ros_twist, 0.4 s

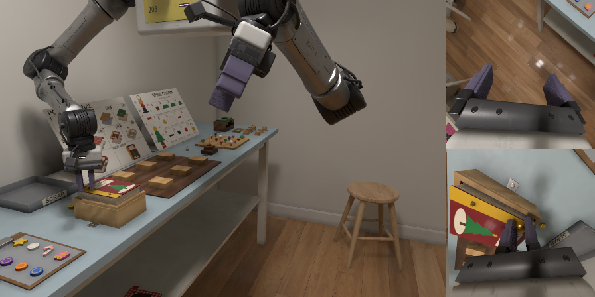R 308 -130 101, 0 0 -100, 84 -55 0, 17. L 330 380 384, 55 -8 -83, -63 -70 -34, 94. Base. Camera 758 720 443, -75 -61 -26, -63 78 -1

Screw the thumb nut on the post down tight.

right_twist: {linear: {x: -0.001, y: 0.001, z: -0.001}, angular: {x: 0.00, y: 0.00, z: -1.50}}
right_gripper: {position: 0.000}
left_twist: {linear: {x: 0.000, y: 0.000, z: 0.000}, angular: {x: 0.00, y: 0.00, z: 0.00}}
left_gripper: {position: 0.094}
cmd_vel: {linear: {x: 0.000, y: 0.000}, angular: {z: 0.000}}
